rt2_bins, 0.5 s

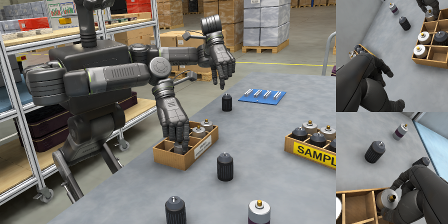R 588 -40 68, 0 0 -100, 93 -38 0, 22, tips 15 22 124, 15 72 125, 6 45 63, -10 43 56, -22 41 51. L 497 248 162, 0 0 -100, -87 50 0, 33, tips 15 -14 124, 15 -79 125, 7 -43 74, -10 -40 66, -21 -39 60. Base. Camera 1139 -531 456, -72 59 -36, 66 75 -9

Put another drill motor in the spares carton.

0 128 128 130 128 128 128 169 127 109 131 127 146 130 128 128 131 128 126 130 128 127 130 128 128 128 128 128 128 168 128 128 128 128 128 128 128 128 128 128 128 128 128 128 128 128 128 128
